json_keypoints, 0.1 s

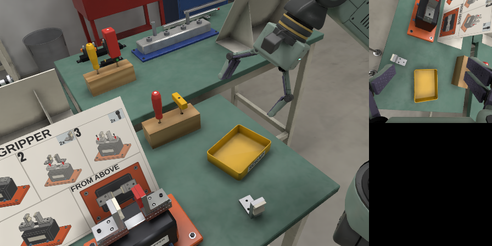R 542 -37 325, 25 48 -84, 95 5 31, 119. Base. Camera 247 363 697, 59 -45 -67, -66 -75 -8
{"arm": {"points": [511.8, -94.0, 426.5, 475.8, -39.9, 304.0, 607.6, -33.4, 346.7]}, "base": [0.0, 0.0, 0.000]}

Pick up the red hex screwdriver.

{"arm": {"points": [540.7, -87.8, 425.8, 522.6, -41.2, 306.1, 614.6, -26.6, 338.5]}}
